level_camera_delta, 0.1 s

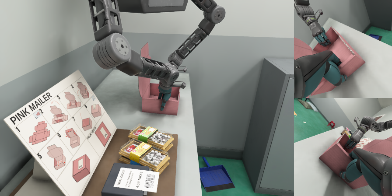R 121 528 1296, -30 94 -15, -16 -21 -96, 3, tips 14 42 122, 20 60 124, 4 61 125, -12 62 122. L 87 525 1071, -25 96 -15, -17 -20 -96, 4, tips 15 -36 123, 20 -54 123, 5 -56 122, -12 -55 120. Base. Camera 1358, 1 40 92, 100 -1 0

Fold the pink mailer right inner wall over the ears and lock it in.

R497509497507504518497t503519491i500488495m500493497r501494497 L492514495513501515496t504472488i500511496m500502499r500500500 B500500500
